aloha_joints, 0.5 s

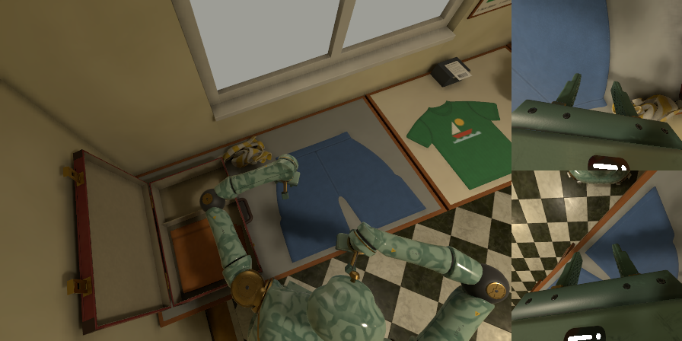R joints 134 16 -88 115 -99 107 -129, 400 -9 178, 0 -1 -100, -24 97 -1, 54. L joints 108 57 -77 106 130 -124 103, 559 300 115, 11 4 -99, -19 98 2, 54. Torso joints 141. Base. Camera 192 175 1110, 34 24 -91, 44 -90 -7
[1.892, 0.992, -1.340, 1.853, 2.271, -2.162, 1.791, 0.49, 2.336, 0.271, -1.538, 1.999, -1.725, 1.867, -2.252, 0.49, 0.141, 0.000, 0.000, 0.000]

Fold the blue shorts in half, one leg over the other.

[1.871, 0.896, -1.330, 1.658, 2.052, -2.088, 1.839, 0.49, 2.276, 0.012, -1.560, 1.903, -1.760, 1.771, -2.326, 0.49, 0.141, 0.000, 0.000, 0.000]
